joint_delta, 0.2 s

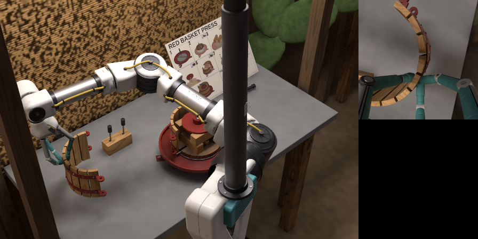R joints 109 8 -99 73 109 -100 12, 625 -1 185, -13 -16 -98, 61 77 -21, 5, tips 0 -12 199, 4 7 197, -3 7 198. Torso joints 315. Base. Camera -368 790 1422, 42 -62 -66, -84 -55 -1

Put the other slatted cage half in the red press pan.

R533535521595478478309525t500527488i475482486m526480485 T499 B500500500
